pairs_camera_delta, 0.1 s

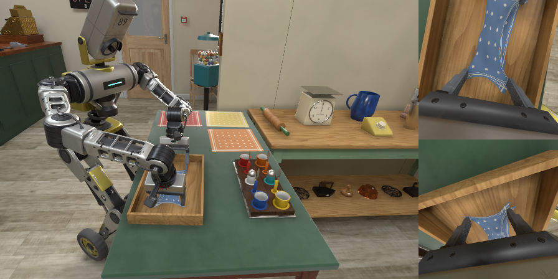R -130 198 736, -3 71 71, -100 -7 3, 80. L -140 110 901, -4 99 11, -100 -4 -3, 86. Base. Camera 543, 4 -89 -46

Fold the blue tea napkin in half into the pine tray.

R: position x=-4 y=+27 z=+7 rotation rx=-0.6 ry=-0.6 rz=+1.2 grip=+1 | L: position x=+0 y=+22 z=+18 rotation rx=+2.8 ry=-0.3 rz=+0.5 grip=+1 | base forward=+0 left=+0 turn_left=+0.0
